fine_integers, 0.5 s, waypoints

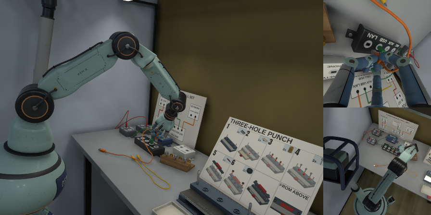R 465 263 104, -23 51 -83, -36 75 56, 5, tips 0 -7 145, 11 6 146, -11 6 146. Base. Camera 242 -911 539, 19 95 -23, 98 -18 7
46532,26326,10374,6441,-28297,-8672,519,0,-739,14472,1096,557,14610,-1053,598,14604,0,0,0

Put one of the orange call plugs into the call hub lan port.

46679,26448,8588,6132,-28311,-8772,951,0,-342,14297,-1697,-119,12732,1742,-99,12712,-11,-19,0
